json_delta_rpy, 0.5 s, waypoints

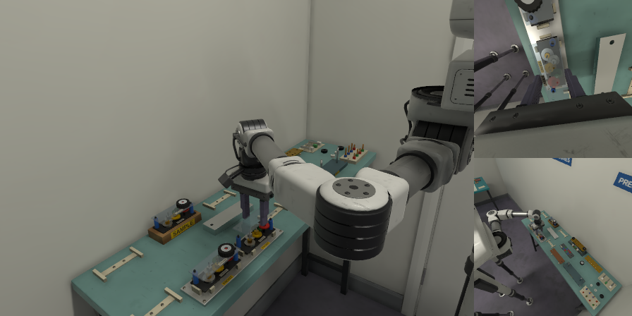R 590 166 883, 0 0 -100, 100 1 0, 45. Base. Camera 160 734 1347, 60 -70 -39, -78 -63 -5

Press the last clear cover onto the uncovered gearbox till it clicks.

{"arm": {"position": {"x": -0.4, "y": -0.1, "z": -16.3}, "grip": 0.32}, "base": {"forward": 0.1, "left": 0.0, "turn_left": 0.0}}
